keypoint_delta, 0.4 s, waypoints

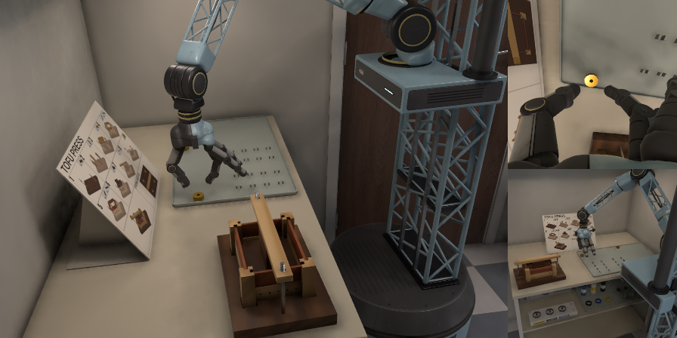R -185 611 1085, 0 100 0, 97 0 25, 43, tips 0 -34 175, 30 124 157, 0 32 178, -30 125 157. Camera 687, -2 48 88, 100 4 0

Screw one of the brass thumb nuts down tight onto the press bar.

R498543499505499501496499498t500500500i500500501m500501500r500500500
